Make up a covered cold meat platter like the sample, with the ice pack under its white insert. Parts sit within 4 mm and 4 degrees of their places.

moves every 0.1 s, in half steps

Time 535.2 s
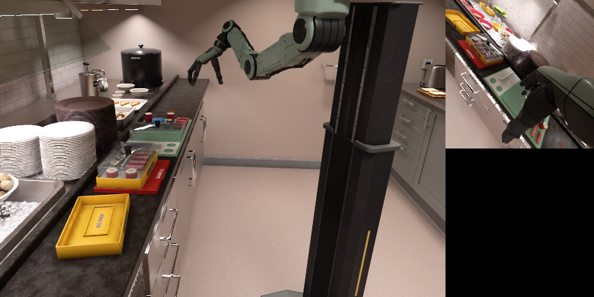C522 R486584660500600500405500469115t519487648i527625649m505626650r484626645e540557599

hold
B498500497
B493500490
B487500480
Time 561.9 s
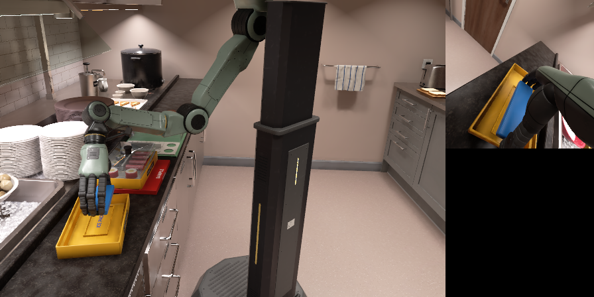C522 R417641481501600499516499401115t520472639i527637642m505637643r484636640e478598558

R500506488
hold
R500498500t497503501m500496501r500493503
hold
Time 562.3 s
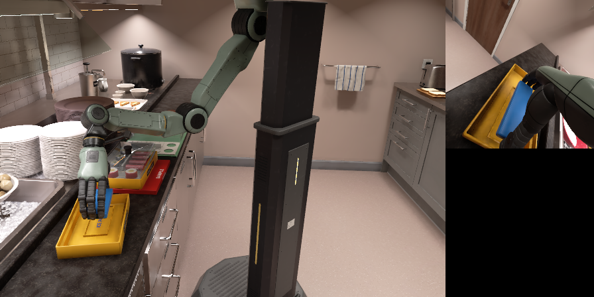C522 R417642479500600498518498402115t520472639i527637642m505637643r484636640e477598557

hold
Ri500488504r501492503
hold
hold
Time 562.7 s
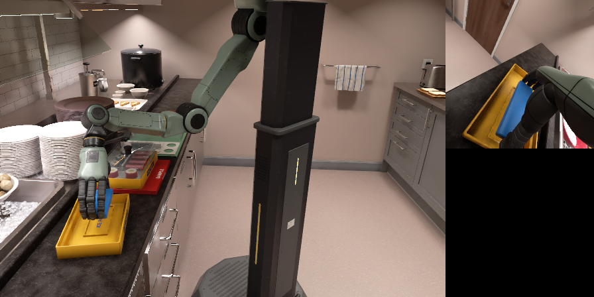C522 R417642479500600498518498402115t520472640i527637642m505637643r483636641e477598557

R495508492
R491516488
R493526489
R496534495
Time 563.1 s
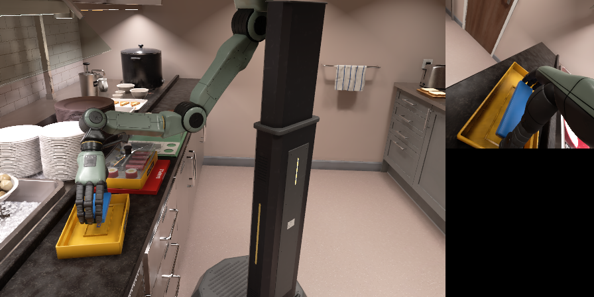C522 R416645477500600498518498402115t520472640i527637642m505637643r484636641e476596556

R500534500
R502528501
R502524501
R502520501
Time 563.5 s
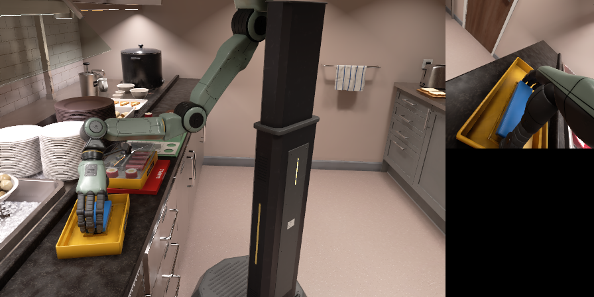C522 R416652477500600498518498402115t521472640i527637642m505637643r484636641e476597556

Ri500487505r502492503
hold
hold
R500500500t499501500i501502498m500507498r499506497
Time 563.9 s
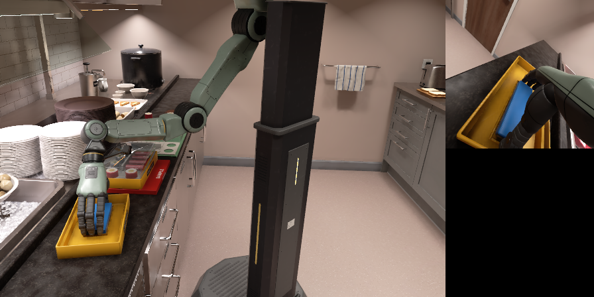C522 R416654477500600497518497402115t521472640i528637643m506637643r484636641e476597556

Rt500501500i502506497r498506497
Ri502506497m500507498r497506497
Ri502506497m500505498r498505498
Ri501506497m500503500r500503499
